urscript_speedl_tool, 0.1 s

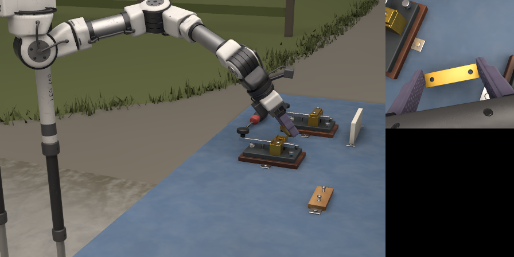R 259 476 1478, 59 80 11, 18 0 -98, 73. Base. Camera 1375, 0 31 95, 100 0 0

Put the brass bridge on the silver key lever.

speedl(in_tool([0.007, 0.160, -0.188, -0.59, -0.04, 0.81]), a=5)
rq_move(109)
set_base([0.000, 0.000, 0.00])
